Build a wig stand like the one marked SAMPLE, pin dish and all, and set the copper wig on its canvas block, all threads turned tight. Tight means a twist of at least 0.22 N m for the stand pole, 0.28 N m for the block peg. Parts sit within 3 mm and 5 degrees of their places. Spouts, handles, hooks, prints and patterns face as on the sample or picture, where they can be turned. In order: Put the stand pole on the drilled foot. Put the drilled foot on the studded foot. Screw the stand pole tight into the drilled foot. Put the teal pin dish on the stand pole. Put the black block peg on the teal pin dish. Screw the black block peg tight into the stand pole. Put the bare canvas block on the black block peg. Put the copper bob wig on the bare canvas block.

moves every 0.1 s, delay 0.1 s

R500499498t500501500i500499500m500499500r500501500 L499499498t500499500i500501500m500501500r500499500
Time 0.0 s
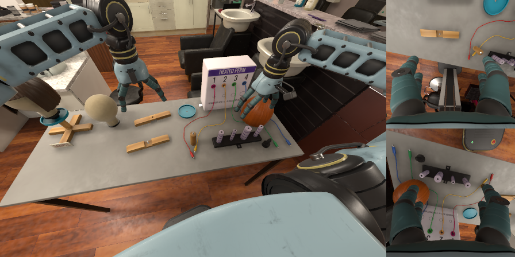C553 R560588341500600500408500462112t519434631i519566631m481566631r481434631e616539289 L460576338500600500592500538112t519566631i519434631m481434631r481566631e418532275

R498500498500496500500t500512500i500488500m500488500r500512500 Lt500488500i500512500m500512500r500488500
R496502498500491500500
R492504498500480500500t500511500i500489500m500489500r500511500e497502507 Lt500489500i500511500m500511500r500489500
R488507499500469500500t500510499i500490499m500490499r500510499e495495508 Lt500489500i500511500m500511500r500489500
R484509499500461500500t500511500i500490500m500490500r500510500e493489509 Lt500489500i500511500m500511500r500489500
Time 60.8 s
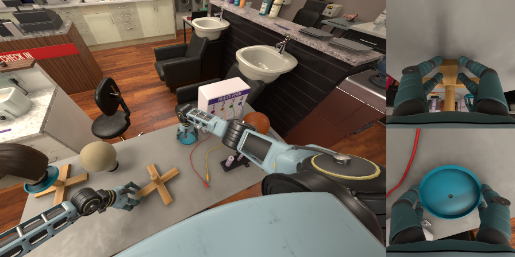C553 R494677368500600500400500508108t519438632i519561632m481563632r481439632e542596315 L435674282537590523446501584028t518522631i519478631m481477631r481523631e383580216

R500491500
R499480498500499501500
R498466493500498501500
R493458482500492500500
R486457468500484500500
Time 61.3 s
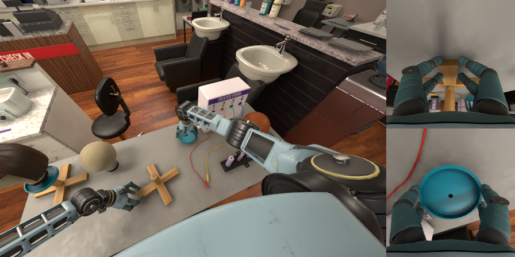C553 R493668366500600500400500505107t519438632i519561632m481563632r481439632e548596316 L435674282537590523446501584028t518522631i519478631m481478631r481523631e383580216

R479460456500477500500e516505497
R475463449500473500500
R474465446500472500500
R474466445499471499500
R474467445499472499500
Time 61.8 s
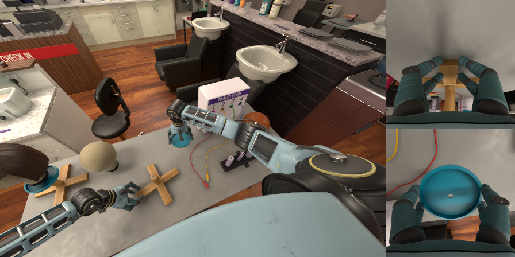C553 R483652347500600501405500470107t519438632i519561632m481563632r481439632e553598315 L435674282537590523446501584028t518522631i519478631m481478631r481523631e383580216

R474467445499474499500
R473468444499476500500
R473469443499475500500
R472471443499474500500e476491504
R471474441499472500500e473483508
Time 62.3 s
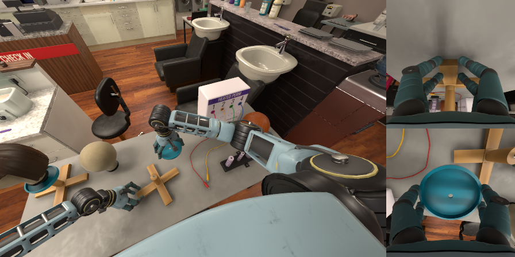C553 R472639324500600501422500438107t519438632i519561632m481563632r481439632e547597315 L435674282537590523446501584028t518522631i519478631m481478631r481523631e383580216

R471478441499471499500e470480509
R472483441499469499500e467478507
R475491448500470499500e468481503
R480499457499474500500e474487499 Lm500492504
R486509469499482500500
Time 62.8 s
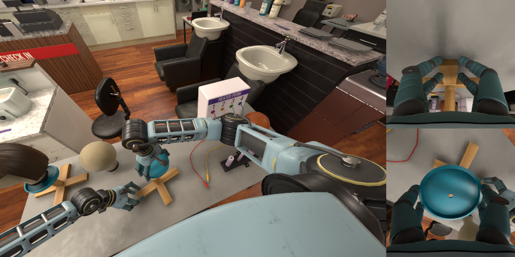C553 R461633302500600501454501411107t519438632i519561632m481563632r481439632e534589318 L435674282537590523446501584028t518522631i519478631m481478631r481523631e383580216

R492519482499490500500
R496523492
R499523497
R501517499 Lm500491502
R501510500
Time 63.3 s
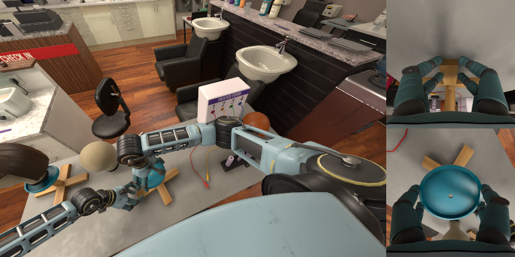C553 R459641297501600501462501408107t519438632i519561632m481563632r481439632e532591315 L435674282537590523446501584028t518522631i519478631m481478632r481523631e383580216

hold
hold
hold
R501503500
R501507500
R501511500499500500500
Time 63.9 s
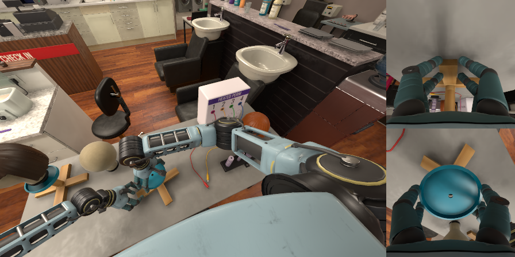C553 R459643297500600501462501408107t519438632i519561632m481563632r481439632e532592315 L435674282537590523446501584028t518522631i519478631m481478631r481523631e383580216

R501513500
R501513500 Lm500492502
R501511500i501483503m501480504r501517503
R500507500
R500504500
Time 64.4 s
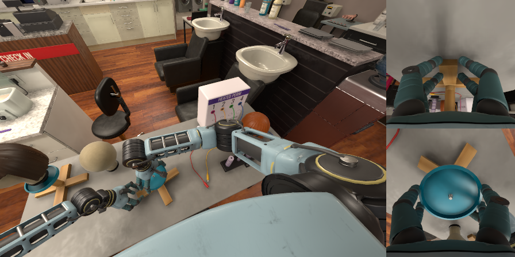C553 R459648297500600500462500408107t519438632i519561632m481563632r481439632e533593314 L435674282537590523446501584028t518522631i519478631m481477631r481523631e383580216

hold
hold
Rt499509502i501488503m501485504r501513503
Rt500503501i500496501m500495501r500504501
Rt500499500i500501500m500501500r500499500
Rt500498500i500502500m500502500r500498500
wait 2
R501499500
R501495500
R501490500t500501501
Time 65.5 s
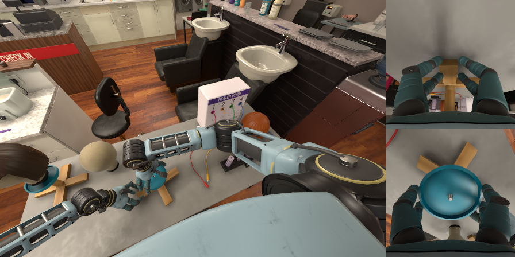C553 R459648297500600500462500408112t519435631i519564632m481566631r481436631e533593314 L435674282537590523446501584028t518522631i519478631m481478631r481523631e383580216

R501481500
R500474499t500499500i500501500r500499500
R500474499m500501500
R500480499i500502500r500498500
R501488500
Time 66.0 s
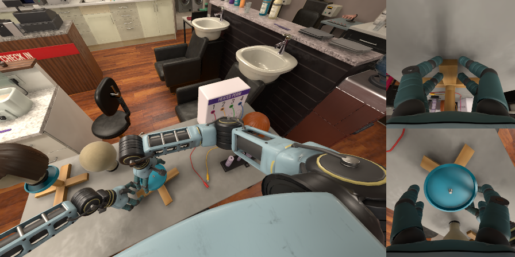C553 R458640297500600500462500408112t519435632i519565632m481566631r481435631e532591316 L435674282537590523446501584028t518522631i519478631m481477631r481523631e383580216

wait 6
R501500500
hold
hold
R507499501500497500500t500511500i500488500m500488500r500512500
R514499503500494500500 Lm500493503
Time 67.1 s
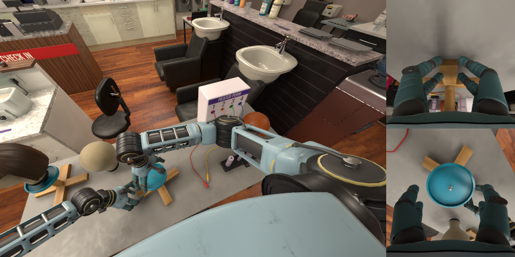C553 R459638297500600500462500408112t519435632i519566632m481566631r481434631e532590316 L435674282537590523446501584028t518522631i519478631m481477631r481523631e383580216

R528498506500487500500t500510499i500490499
R541497509500481500500t500509499i500491499m500490499r500509499
R554496512500474500500t500510499i500491499m500490499r500510499
R563495514500470499500t500512500i500489500m500489500r500510500
R568495515500468499500t500512500i500489500m500488500r500511500
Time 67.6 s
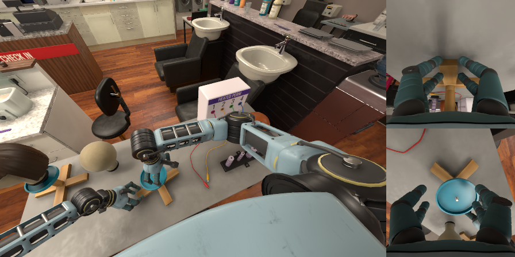C553 R473637300500600500485500401081t519452631i519550631m481549631r481451631e549588322 L435674282537590523446501584028t518522631i519478631m481478631r481523631e383580216

R570495515500467499500t500512500i500489500m500488500r500512500
R570495515500467499500t500512500i500489500m500488500r500511500
R570494515499466499500t500512500i500489500m500488500r500511500
R570494515499466499500t500511500i500488500m500488500r500512500
R570494515499466499500t500505500i500488500m500490500r500511500
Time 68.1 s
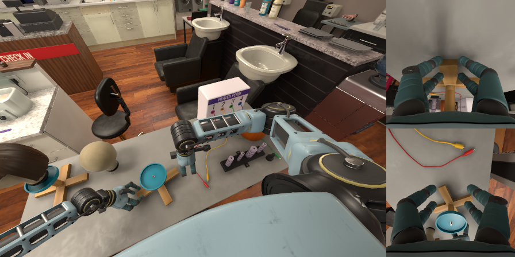C553 R501635307500600500532500405048t519470631i519534631m481533631r481466631e579579321 L435674282537590523446501584028t518522631i519478631m481478631r481523631e383580216

R570495515500467499500t500504500i500495500m500495500r500506500
R570495515500467499500i500495500m500496500r500505500
R570495514500467499500t500505499i500495499m500495499r500505499
R569494514500466499500t500501500i500498500m500499500r500502500 Lm500492503
R569495515500466499500i500499500m500499500
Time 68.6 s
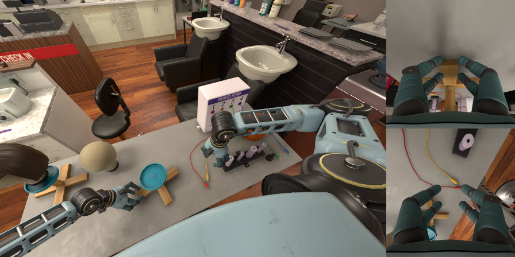C553 R530633313500600500572500431031t519477631i519525631m481524631r481476631e608564305 L435674282537590523446501584028t518522631i519478631m481478631r481523631e382580216

R569496515500466499500 Lm500491502
R569499515500466499500
R569502515500465499500
R568507515500465499500e516473450
R568511514500464499500e509478459
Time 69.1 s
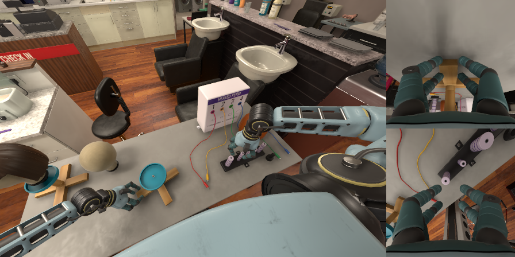C553 R559632320500600500596500473032t519476631i519525631m481524631r481476631e621548282 L435674282537590523446501584028t518522631i519478631m481478631r481523631e382580216

R567516514501464500500
R566520514501464500500 Lm500491503
R564525514501465499500
R562529514500465499500
R560534513500465499500
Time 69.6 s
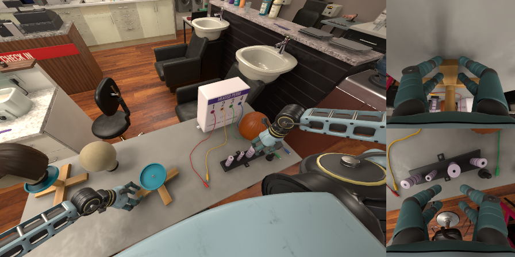C553 R587640326500600500597500524032t519476631i519525631m481524631r481476631e622543273 L435674282537590523446501584028t518522631i519478631m481478631r481523631e382580216

R557537513500466499500
R552536511501468499500
R545533510501472499500
R533525507501478499500 Lm500491504
R522517505501485499500
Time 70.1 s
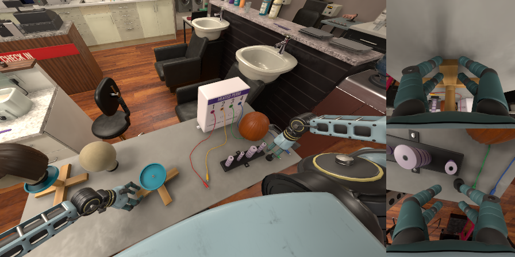C553 R609654331500600500577500564032t519476631i519525631m481524631r481476631e621546278 L435674282537590523446501584028t518522631i519478631m481478631r481523631e382580216

R511509502
hold
R500501500500499500500 Lm500490503
hold
hold
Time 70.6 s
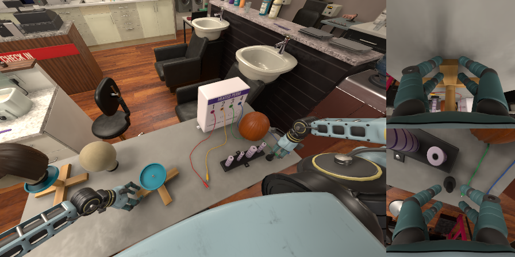C553 R614658332500600501570500571032t519476631i519525631m481524631r481476631e621547280 L435674282537590523446501584028t518522631i519478631m481478631r481523631e382580216

R499499500
hold
hold
hold
R498499499 Lm500489502
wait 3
R499505500
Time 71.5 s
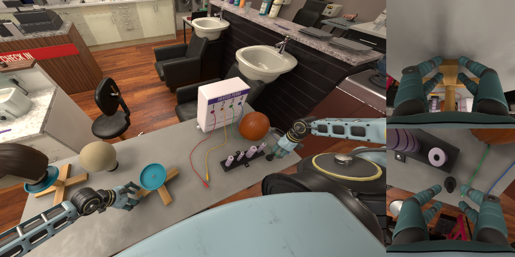C553 R613658332500600501570500571032t519476631i519525631m481524631r481476631e621547279 L435674282537590523446501584028t518522631i519478631m481477631r481523631e382580216

R499512499
R499524499
R499533499
R499537500
R499536499 Lm500490503
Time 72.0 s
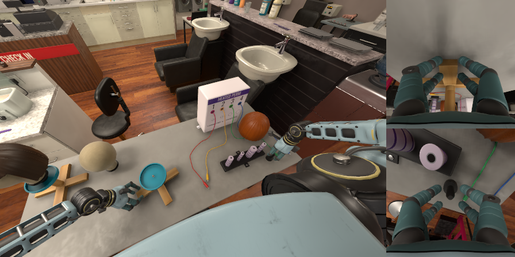C553 R613668332500600500570500571032t519476631i519525631m481524631r481476631e620552285 L435674282537590523446501584028t518522631i519478631m481477631r481523631e382580216

R499529500
R499521499
R499511500
hold
hold
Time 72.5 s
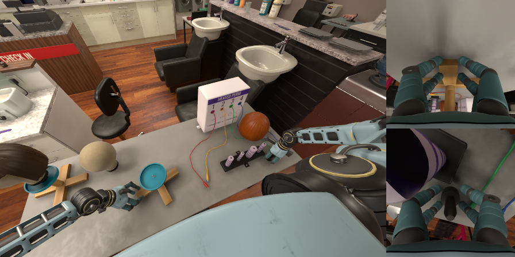C553 R613676332500600500570500571032t519476631i519525631m481524631r481476631e618557290 L435674282537590523446501584028t518522631i519478631m481477631r481523631e382580216

hold
Rt500505500i500494500m500495500r500506500
hold
Rt500505500m500495500r500506500
Rt500505500i500494500m500495500r500506500
Rt500505500i500494500m500495500r500506500
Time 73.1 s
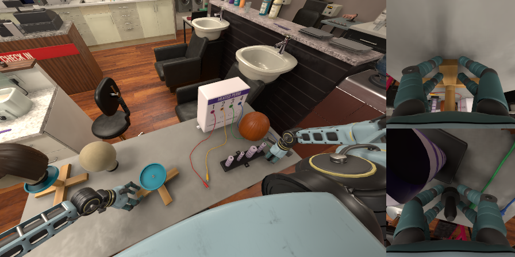C553 R613676332500600501570500571021t519482631i519519631m481519631r481482631e618557290 L435674282537590523446501584028t518522631i519478631m481477631r481523631e382580216

Rt500505500i500494500m500495500r500506500
Rt500503500i500499500m500497500r500501500
Rt500503498i500493497m500494497r500507497
Rt500507497i500488495m500489495r500512495
Rt500509496i500483493m500485494r500517493 Lm500490504
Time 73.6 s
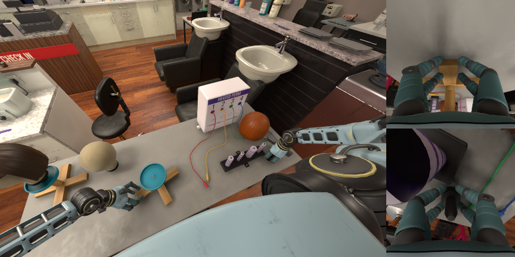C553 R613676332500600501570500571014t519485631i519515631m481516631r481485631e618557290 L435674282537590523446501584028t518522631i519478631m481478631r481523631e382580216

R500499499i500485494r500515494
R500493499
R499485499r500515494 Lm500490503
R498470500499499500500
R498456500499497500500e509479476
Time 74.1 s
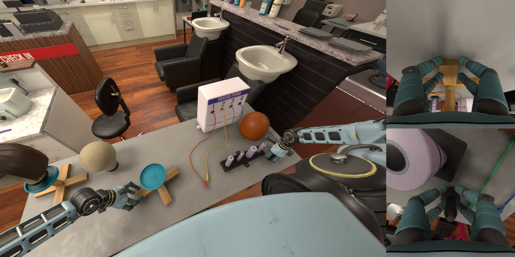C553 R613672332500600500570500571012t519486630i519515631m481515630r481486631e619555287 L435674282537590523446501584028t518522631i519478631m481478632r481523631e382580216

R496444500500489500500e510475466
R492437498500480500500
R484435496500473500500
R475436494499468500500
R464443492499466500500 Lm500490502
